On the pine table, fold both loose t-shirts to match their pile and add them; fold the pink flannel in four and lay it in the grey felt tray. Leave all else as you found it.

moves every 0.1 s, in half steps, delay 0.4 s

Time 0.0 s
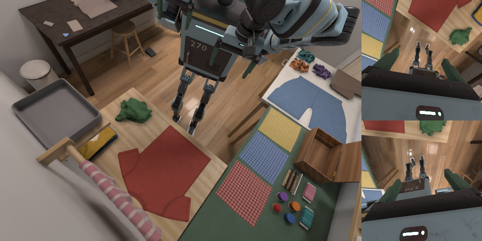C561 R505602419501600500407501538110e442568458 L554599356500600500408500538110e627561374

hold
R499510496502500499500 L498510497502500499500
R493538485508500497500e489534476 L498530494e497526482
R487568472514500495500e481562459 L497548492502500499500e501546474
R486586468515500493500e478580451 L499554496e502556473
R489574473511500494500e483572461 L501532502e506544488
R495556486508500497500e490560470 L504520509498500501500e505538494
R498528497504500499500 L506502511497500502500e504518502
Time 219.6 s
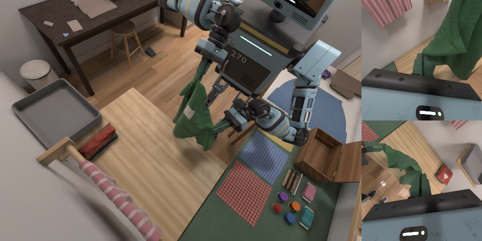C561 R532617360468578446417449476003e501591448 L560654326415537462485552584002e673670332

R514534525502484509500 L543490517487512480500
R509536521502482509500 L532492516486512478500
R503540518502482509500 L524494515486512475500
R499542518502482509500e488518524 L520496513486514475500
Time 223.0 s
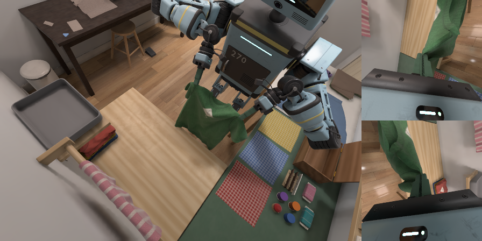C561 R537645379482575436450437441003e491607467 L586645337440575471550563560002e676642318

R498482504505500494500e504484505 L504482499508502497500
R500490503 L504490499
R498496501502500499500 L502496499502500499500
R500500500 L500500500
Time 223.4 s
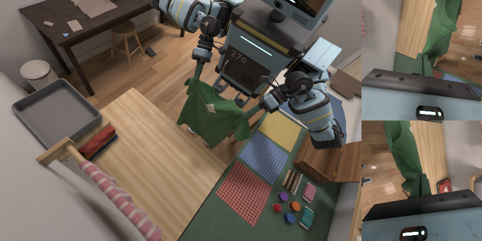C561 R536639381488580441446445436003e491603470 L588639337444580479554555564002e674638317

hold
hold
hold
hold
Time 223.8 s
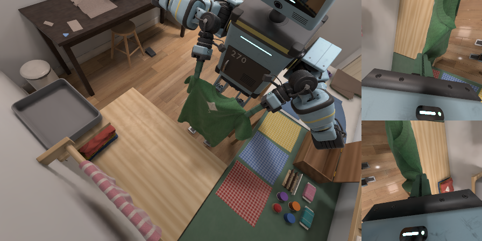C561 R536638381490581443445447435003e491602471 L588638336445581480555553565002e674637317

hold
hold
hold
hold
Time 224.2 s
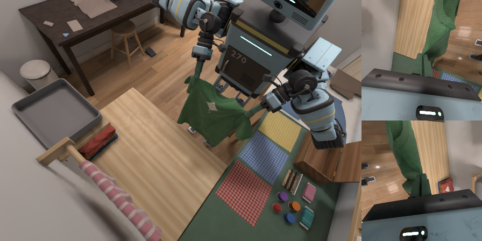C561 R536638381489581443445447435003e491602471 L588638336445581480555553565002e674637317

hold
hold
hold
hold
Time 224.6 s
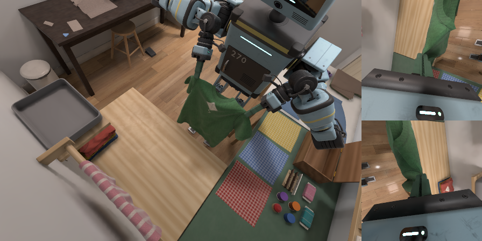C561 R536638381489581443445447435003e491602471 L588638336445581480555553565002e674637317

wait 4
R506506511506500495500 L500508500502500499500
R514510522512500489500 L500516503503500498500
R521514527516500485500 L498522504504500495500
R523518530519500483500 L499526506505500494500
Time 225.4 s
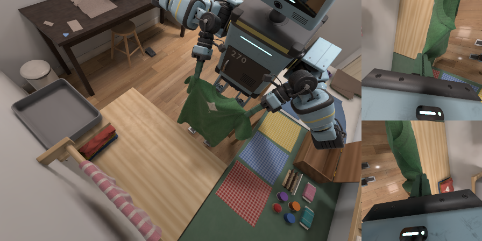C561 R536638381489581443445447435003e491602471 L588638336445581480555553565002e674637317

R519524525518500484500 L501532504506500495500
R515528519516500488500 L500536503505500496500
R506538511 L498542501
R498550501503500500500 L500548500500500497500
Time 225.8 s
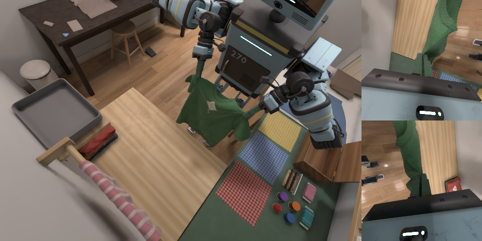C561 R540641386498588452440460430003e491603471 L588643337447583482556550566002e674639317

R495564496500500503500e496528498 L500558500
R492572493e498530497 L498562497500500497500
R490570490497500502500 L498562497
R486564485497500502500 L496556495502498499500
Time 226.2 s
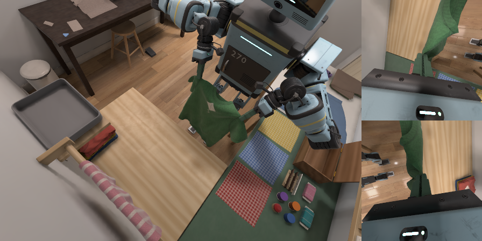C561 R541649389502591459439468428003e490607471 L588652338449585484557547567002e676643318

R475556474496500505500 L489550486500498497500
R461546459496502508500 L478544474
R450536445494502509500 L467538463500500497500
R444526437493502508500e503510478 L459528453500498497500
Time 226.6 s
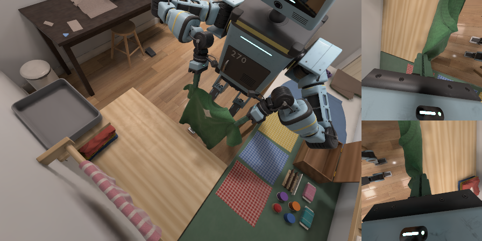C561 R539664387501590457439466428003e490614470 L587665337451586485558545568002e680649321

R443512435495500506500 L456512448
R442500436496500505500 L452500446499498498500
R444494437498502504500 L449496443
R447494437498502504500 L448494442
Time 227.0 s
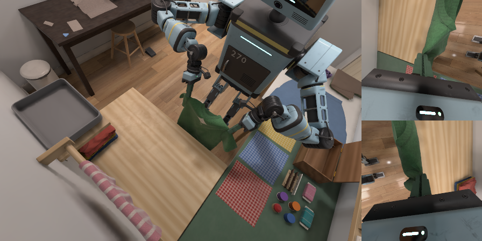C561 R529673376495589454441461430003e490619466 L581673329453587485558544569002e677652322

R453494445 L456494448497500500500
R464496459497500502500 L466496458
R481496479 L481498479
L494498495
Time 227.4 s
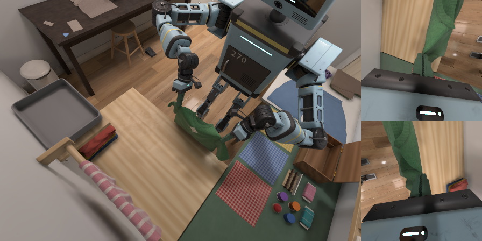C561 R517673362492588453442458431003e492619459 L570673317454587484558543569002e668651321

R500498500 L500498500
hold
hold
hold
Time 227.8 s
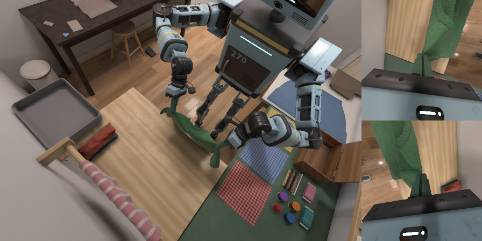C561 R513672356491587452442456431003e493619456 L565672311454587483558544568002e663650321

hold
L501502502
R500514500502500499500e496520498 L500514500502500499500e498510497
R500534500e491558494 L500534500503500498500e495534494
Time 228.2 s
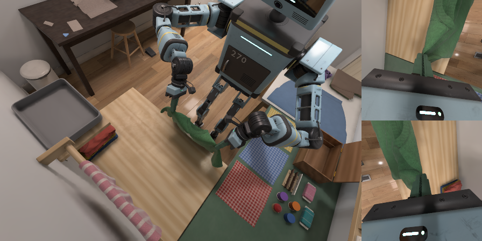C561 R513672356491587452442456431003e493619456 L566672311454587483558544568002e663650321

R501552502503500498500e485592494 L500552500e493558490
R500552500e485600494 L500552500502500499500e493568490
R500550500e488596494 L500548500e494566492
R500544500e491586494 L500544500e494560492
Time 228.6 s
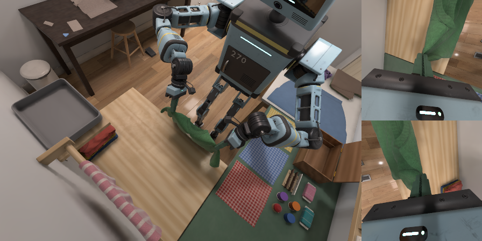C561 R513676356492588453442457431003e492625455 L566676311455588484559543569002e663653320

R500538500e492576493 L500538500e496554491
R499534498e492568493 L500534500498500501500e496550491
R499534498498500501500e495566494 L500534500e494550492
R500534500e497568492 L500534500e494550495
